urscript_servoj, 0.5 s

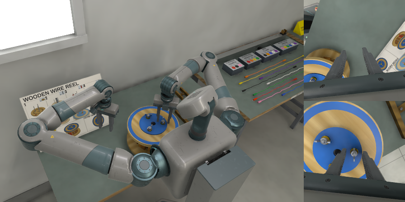R joints 96 30 -83 139 -79 93 -28, 377 -97 1028, 0 0 -100, -67 -74 0, 48. L joints 105 49 -89 129 106 -93 -150, 453 216 1068, 0 0 -100, 78 63 -1, 48. Torso joints 704. Base. Camera -363 559 2115, 57 -43 -69, -54 -84 8
servoj([1.6812, 0.5179, -1.4445, 2.4226, -1.3744, 1.6210, -0.4927]) # right
rq_move(159) # right
servoj([1.8364, 0.8573, -1.5515, 2.2577, 1.8457, -1.6275, -2.6219]) # left
rq_move(160) # left
set_torso([0.704])
set_base([0.000, 0.000, 0.0000])

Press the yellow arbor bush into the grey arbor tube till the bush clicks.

servoj([1.6855, 0.8609, -1.3419, 2.4644, -1.2168, 1.6625, -0.8136]) # right
servoj([1.8382, 0.8565, -1.5505, 2.2572, 1.8479, -1.6287, -2.6213]) # left
set_torso([0.703])
set_base([0.000, 0.000, 0.0004])
